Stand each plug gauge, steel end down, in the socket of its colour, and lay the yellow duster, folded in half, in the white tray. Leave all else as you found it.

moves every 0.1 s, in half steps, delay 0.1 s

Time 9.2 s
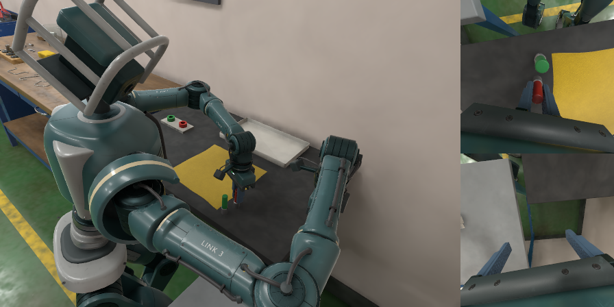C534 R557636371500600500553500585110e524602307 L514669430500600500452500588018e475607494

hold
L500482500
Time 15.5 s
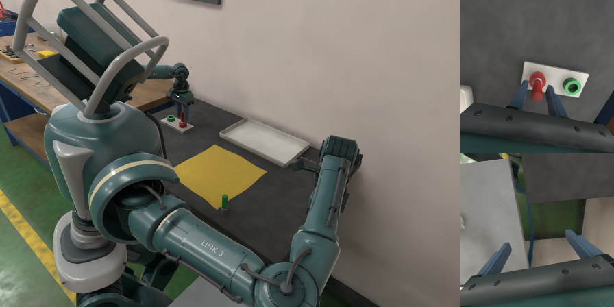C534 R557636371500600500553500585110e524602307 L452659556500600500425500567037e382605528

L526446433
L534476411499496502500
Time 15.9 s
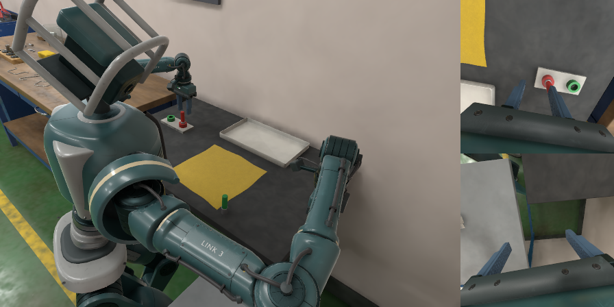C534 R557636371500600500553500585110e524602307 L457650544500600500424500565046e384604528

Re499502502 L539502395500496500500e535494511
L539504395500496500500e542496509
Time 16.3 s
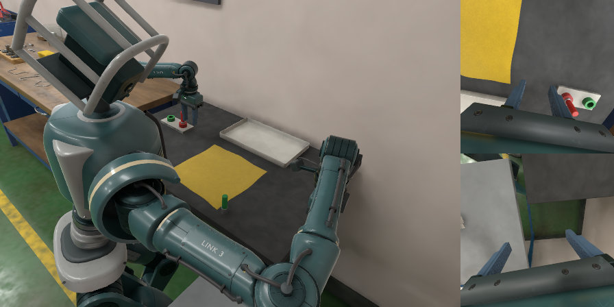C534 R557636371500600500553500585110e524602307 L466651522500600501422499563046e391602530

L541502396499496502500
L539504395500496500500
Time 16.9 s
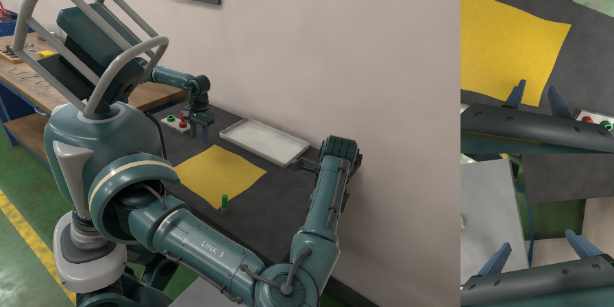C534 R557636371500600500553500585110e524602307 L478652489500600500420500560046e417601532

L539502395
L541502396498496499500
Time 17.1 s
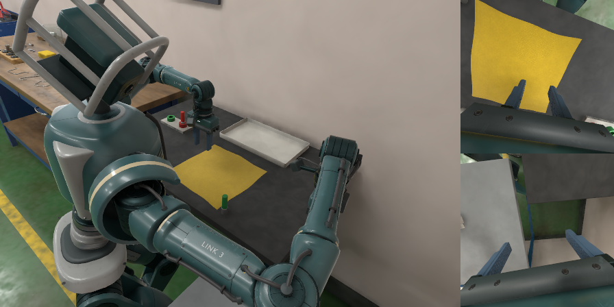C534 R557636371500600500553500585110e524603307 L483652478500600501419499558046e429600529

L541502396
L540502398500496500500
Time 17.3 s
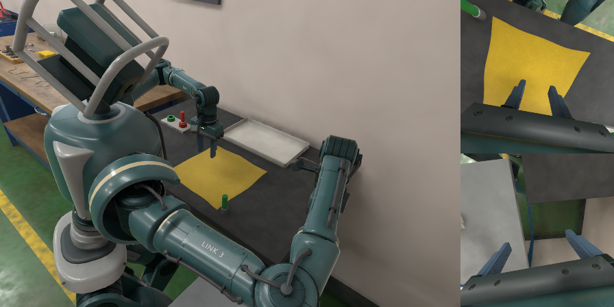C534 R557636371500600500553500585110e524602307 L487652466500600500418500557046e440600525

L540502398500496500500
L541504396498496499500e589492426
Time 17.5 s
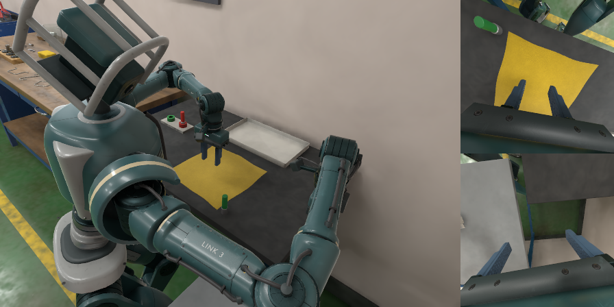C534 R557636371500600500553500585110e524602307 L491652455500600501417499556046e451600519

L541504396498496499500
L541502396498496499500
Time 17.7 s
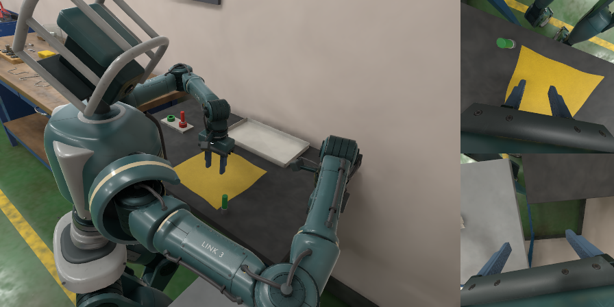C534 R557636371500600500553500585110e524602307 L496653444500600500416499555046e461599511

L536508405500496500500
L529514423
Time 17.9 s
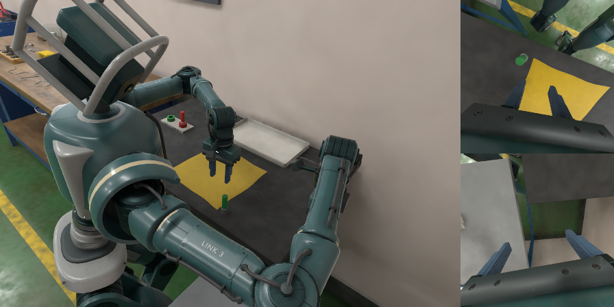C534 R557636371500600500553500585110e524602307 L501653431499600500415499553046e473599498

L519516451
hold
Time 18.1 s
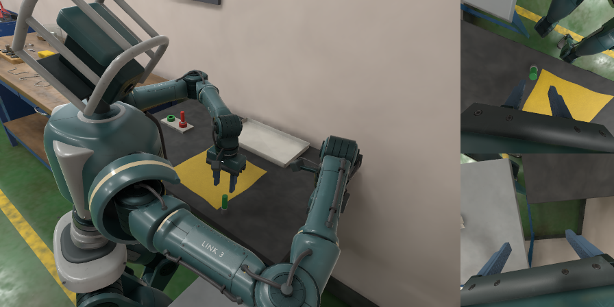C534 R557636371500600500553500585110e524602307 L503655423499600501415499553046e476600492

L503502497
hold
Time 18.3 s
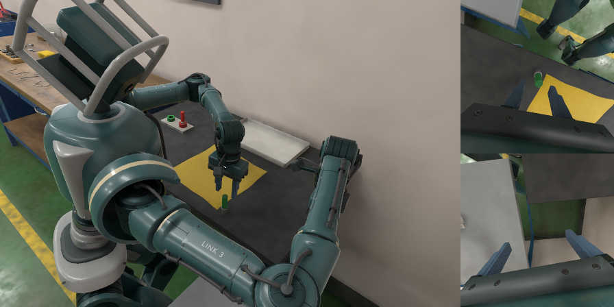C534 R557636371500600500553500585110e524602307 L504656422499600501415499553046e476600492

hold
L499528502498500499488
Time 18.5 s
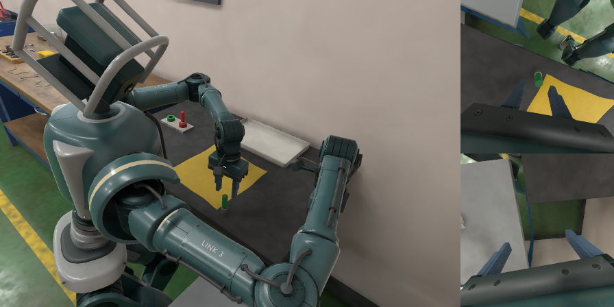C534 R557636371500600500553500585110e524602307 L504656422499600500415499553046e476600492

L497556500
L497566500
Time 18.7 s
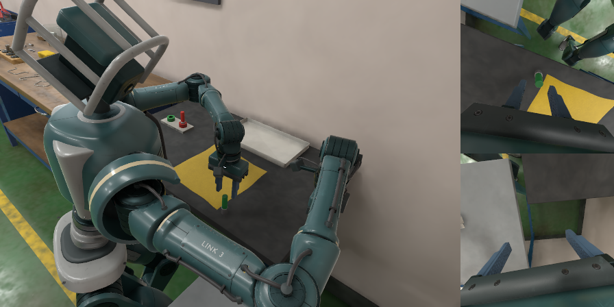C534 R557636371500600500553500585110e524602307 L504658422500600500415500553040e476601492

L497558500
L499536502
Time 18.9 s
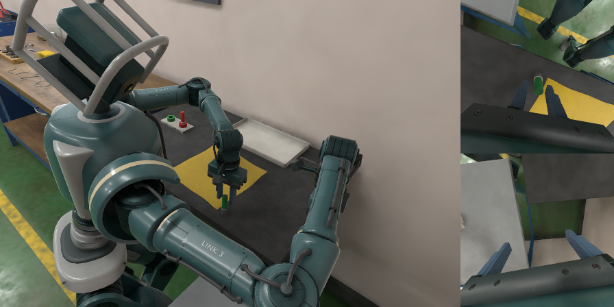C534 R557636371500600500553500585110e524602307 L504665422500600500415500553034e476605492

hold
L500500500
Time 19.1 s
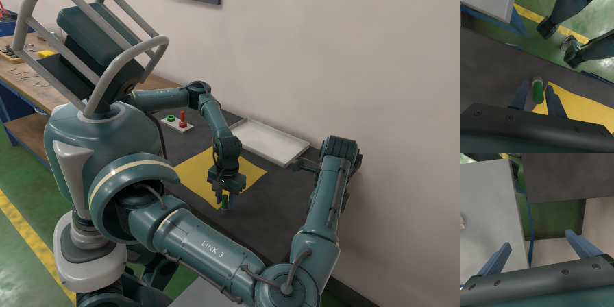C534 R557636371500600500553500585110e524602307 L504669422500600500415500553034e476607492

L500500500500500500466
L500500500
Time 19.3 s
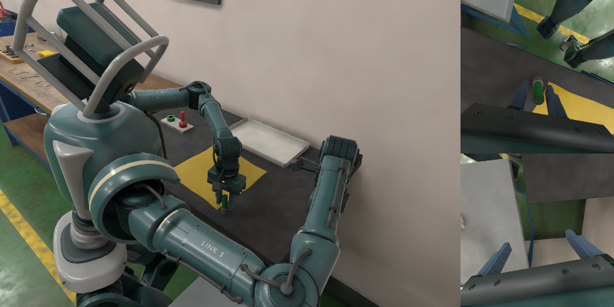C534 R557636371500600500553500585110e524602307 L504669422500600500415500553034e476607492

hold
hold
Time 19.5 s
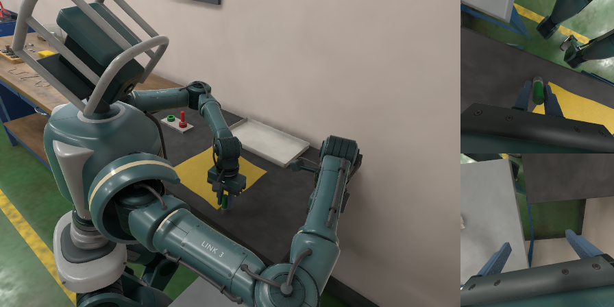C534 R557636371500600500553500585110e524602307 L504669422500600500415500553021e476607492

hold
hold
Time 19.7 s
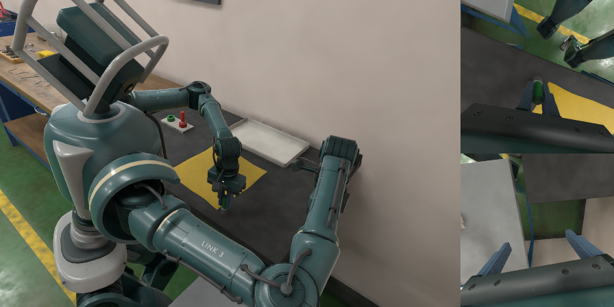C534 R557636371500600500553500585110e524602307 L504669422500600500415500553017e476607492

L500494500
L500464500
L500430500
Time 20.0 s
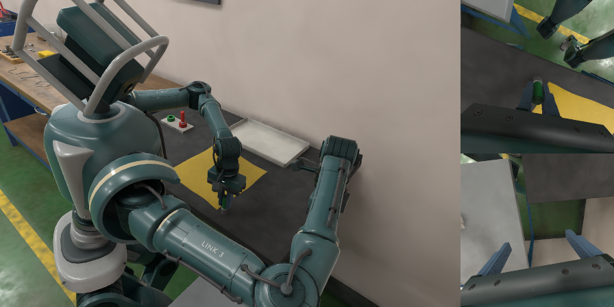C534 R557636371500600500553500585110e524602307 L504668422500600500415500553017e476606492

L500406500
L502396501
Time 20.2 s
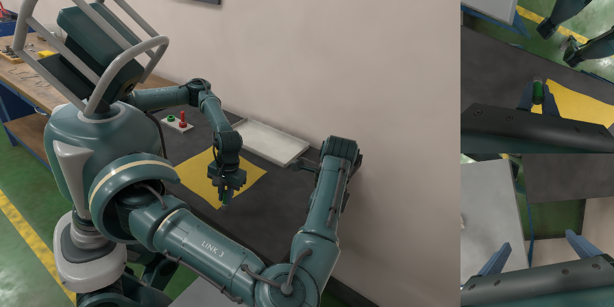C534 R557636371500600500553500585110e524602307 L504662422500600500415500553017e476603492

L502408501
L500430500
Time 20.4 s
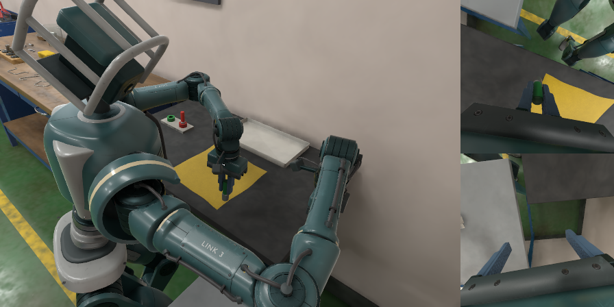C534 R557636371500600500553500585110e524602307 L504651422500600500415500553017e476598492

L501462498
L501486498
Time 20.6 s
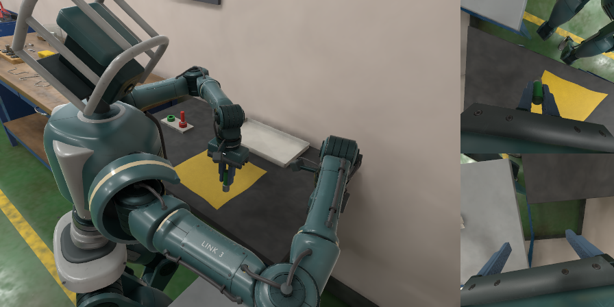C534 R557636371500600500553500585110e524602307 L503643422500600500415500553017e475594492

hold
hold
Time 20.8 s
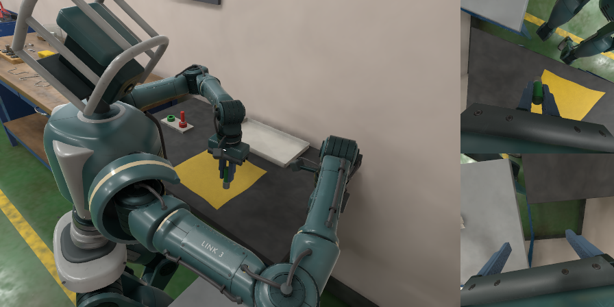C534 R557636371500600500553500585110e524602307 L504642422500600500415500553017e475593492

B500500504
B501501516
B503501533
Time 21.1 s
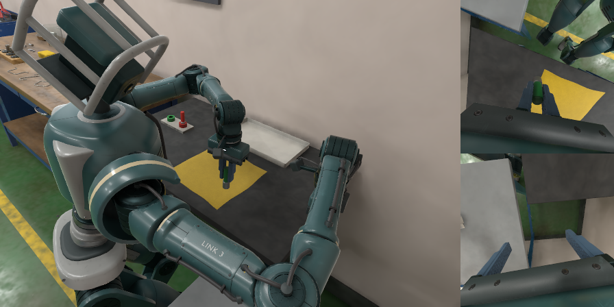C534 R557636372500600500553500585110e525602308 L504642422500600500415500553017e475593492

B504502549
B505502561
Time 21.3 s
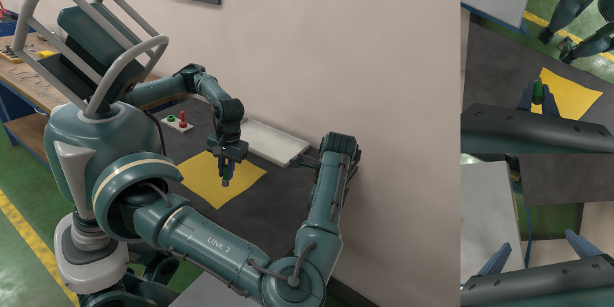C534 R559636380500600500547500588110e532602317 L502642428500600500412500547017e468593497

B506502567
B506502569
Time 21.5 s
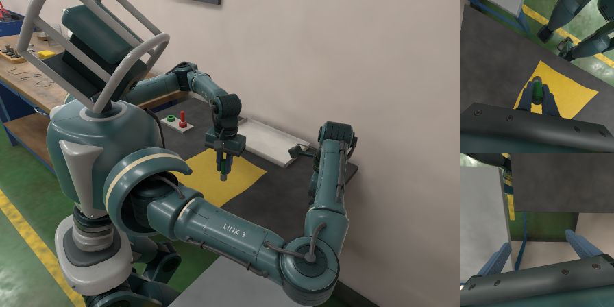C534 R561636394500600500539500592110e541602329 L500642436500600500408500539017e459593502

B506502566
B505502559
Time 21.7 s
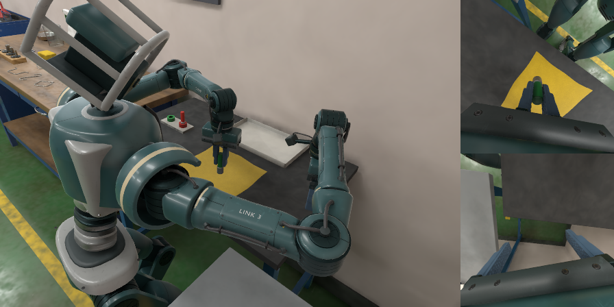C534 R562636409500600500529500596110e548602342 L497642444500600500404500529017e449593505

B504501546
B502501530
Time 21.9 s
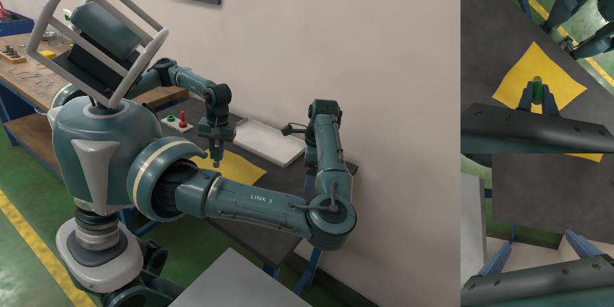C534 R561636419500600500523500597110e551602348 L494642450500600499403500523017e445593507

L501500498502500501500
hold
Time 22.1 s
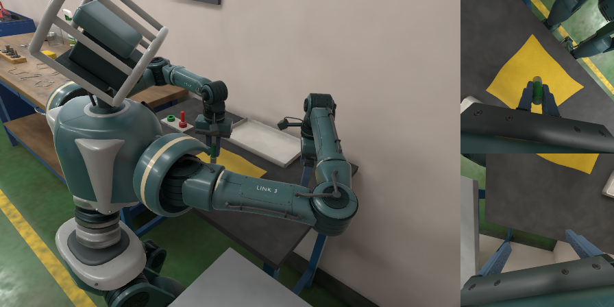C534 R561636426500600499518500598110e553602355 L492642454500600499402500518017e440593508

hold
hold
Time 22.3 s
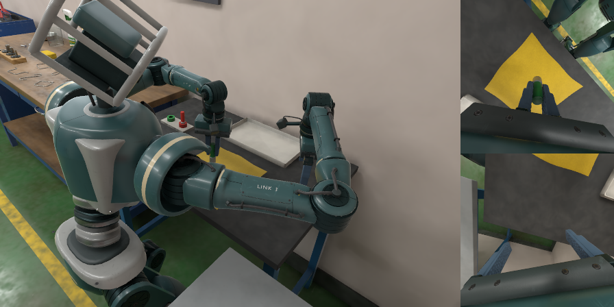C534 R560636427500600500518500598110e554602355 L492642454500600500402500518017e440593508

hold
L488500524500498500500
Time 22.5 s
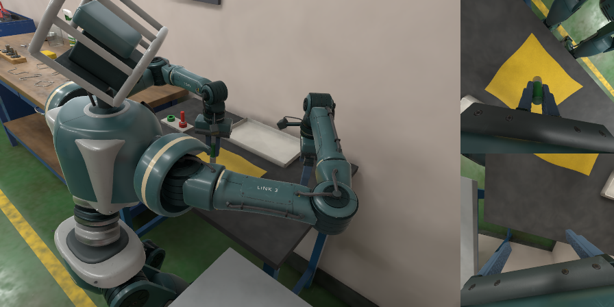C534 R560636426500600500518500598110e553602355 L492642454500600500402500518017e440593508

L476500548500496500500
L463500576500494500500
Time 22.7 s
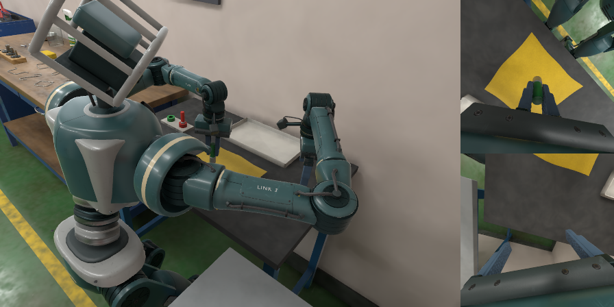C534 R560636426500600500518500598110e553602355 L491642455500600500402500517017e439593509

L456500591500492500500
L453500598500492500500
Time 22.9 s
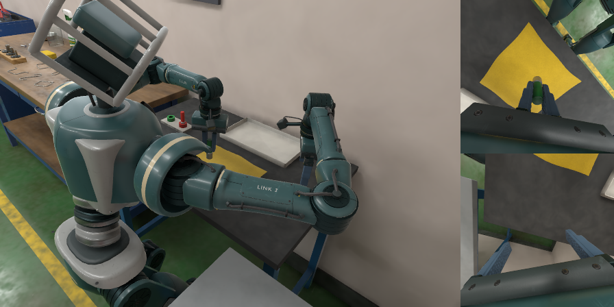C534 R560636426500600500518500598110e553602355 L488642463500600500401500515017e432594514

L451500597500492500500
L451500597502492501500
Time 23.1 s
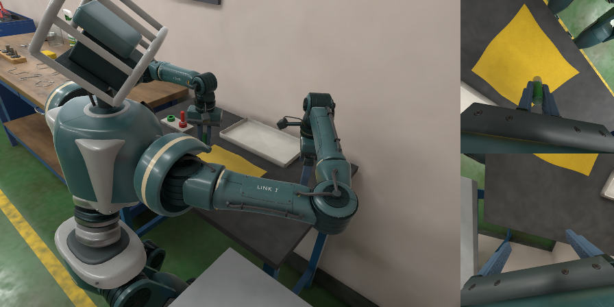C534 R560636426500600500518500598110e553602355 L483642473500600500401500512017e423595519

L453500598500492503500
L454500597499490502500
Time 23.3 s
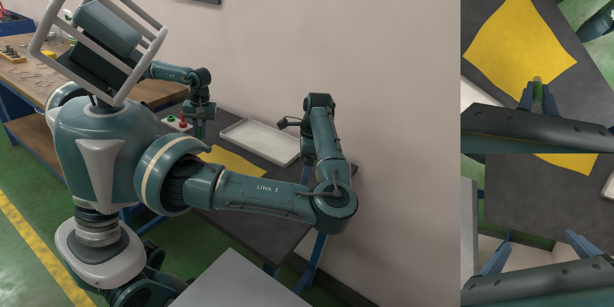C534 R560636426500600500518500598110e553602355 L477642484500600500400500509017e413596523

L454502597500490500500
L453502598501492498500
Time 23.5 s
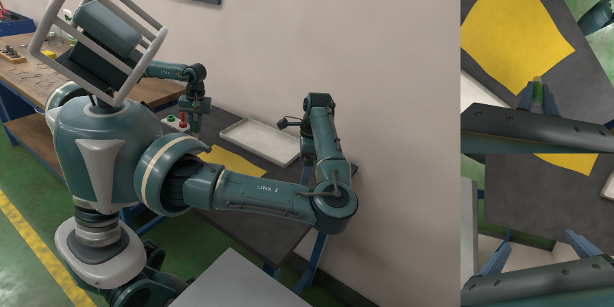C534 R560636426500600500518500598110e553602355 L472642494499600499400500506017e404597525

L452500600500492500500
L453498598502492501500e435500501
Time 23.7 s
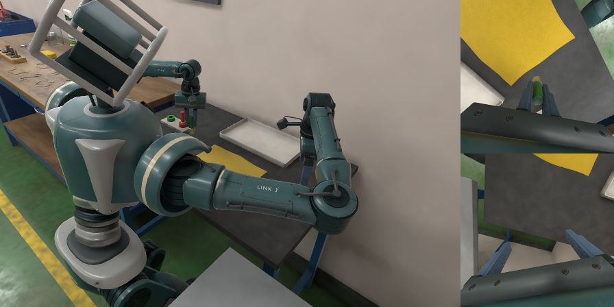C534 R560636426500600500518500598110e553602355 L467642505500600500400500503017e396598526

L454500600502492501500e437498498
L456500598501492498500
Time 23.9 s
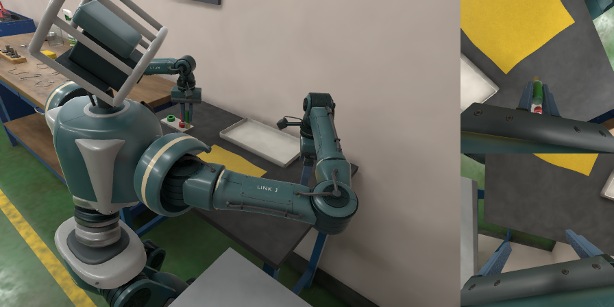C534 R560636426500600500518500598110e553602355 L462642515500600499400500500017e389599526

L454500600500490500500
L453500598502492501500
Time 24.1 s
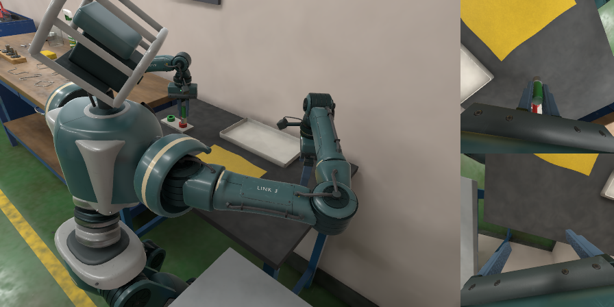C534 R560636426500600500518500598110e553603355 L456642528500600500400500496017e381599526

L454502597502492501500
L453500598500492500500
